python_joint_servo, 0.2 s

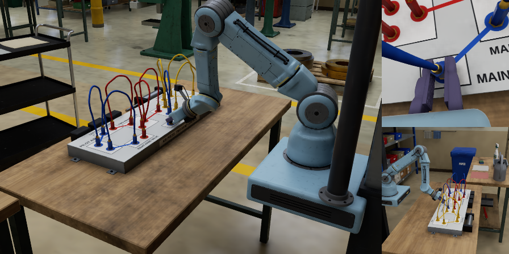R joints -12 49 -23 128 1 -62 -142, 604 -39 67, 82 1 -57, 1 -100 0, 13. Torso joints 570. Base. Camera -180 1164 685, 46 -79 -42, -86 -50 1
arm.servo_j([-0.215, 0.855, -0.395, 2.239, 0.021, -1.082, -2.471])
arm.gripper.move(0.013)
torso.move(0.570)
base.move(0.000, 0.000, 0.000)

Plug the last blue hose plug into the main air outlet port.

arm.servo_j([-0.212, 0.904, -0.387, 2.221, 0.043, -1.102, -2.468])
arm.gripper.move(0.000)
